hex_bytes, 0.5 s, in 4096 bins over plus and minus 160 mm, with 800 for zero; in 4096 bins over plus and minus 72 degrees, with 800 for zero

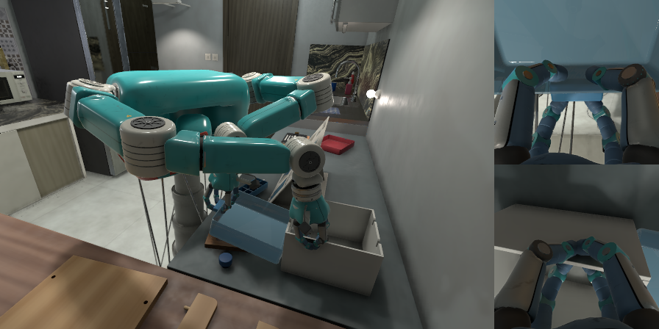R 165 394 434, 23 97 -6, -47 16 87, 5, tips 0 -6 122, 6 0 123, 0 13 121, -11 0 120. L -63 418 607, -14 99 4, 43 10 -90, 29, tips 0 21 122, 21 0 122, 0 -21 121, -21 0 121. Base. Camera 504, 2 42 91, 100 -4 0

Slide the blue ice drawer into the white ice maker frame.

800800800800800800FFF80080080080080080080080080080080080089088A8047EA80D800E3B800800800800800800800800800800800800800800800
